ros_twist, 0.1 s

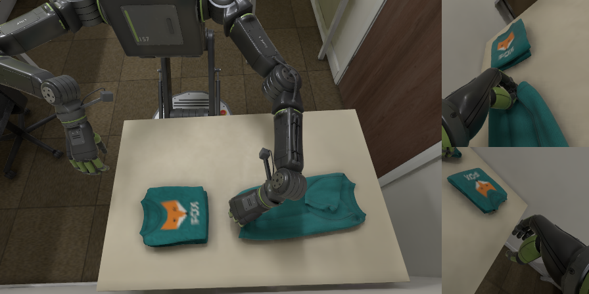R 496 -135 115, 0 1 -100, 98 20 0, 40, tips 15 19 125, 21 74 125, 4 74 126, -13 75 122, -28 76 109. L 614 277 16, 0 1 -100, -31 95 1, 0, tips 13 -51 119, 21 -54 124, 4 -54 124, -12 -50 122, -27 -53 109. Base. Camera 775 250 780, -43 -5 -90, -3 100 -4

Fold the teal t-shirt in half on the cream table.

right_twist: {linear: {x: 0.000, y: 0.000, z: 0.000}, angular: {x: 0.00, y: 0.00, z: 0.00}}
right_gripper: {position: 0.040}
right_thumb: {thumb_x: 0.000, thumb_y: 0.000, thumb_z: 0.000}
right_index: {index_x: 0.000, index_y: 0.000, index_z: 0.000}
right_middle: {middle_x: 0.000, middle_y: 0.000, middle_z: 0.000}
right_ring: {ring_x: 0.000, ring_y: 0.000, ring_z: 0.000}
right_little: {little_x: 0.000, little_y: 0.000, little_z: 0.000}
left_twist: {linear: {x: 0.002, y: -0.029, z: 0.087}, angular: {x: 0.00, y: 0.00, z: 0.00}}
left_gripper: {position: 0.000}
left_thumb: {thumb_x: 0.000, thumb_y: 0.000, thumb_z: 0.000}
left_index: {index_x: 0.000, index_y: 0.000, index_z: 0.000}
left_middle: {middle_x: 0.000, middle_y: 0.000, middle_z: 0.000}
left_ring: {ring_x: 0.000, ring_y: 0.000, ring_z: 0.000}
left_little: {little_x: 0.000, little_y: 0.000, little_z: 0.000}
cmd_vel: {linear: {x: 0.000, y: 0.000}, angular: {z: 0.00}}
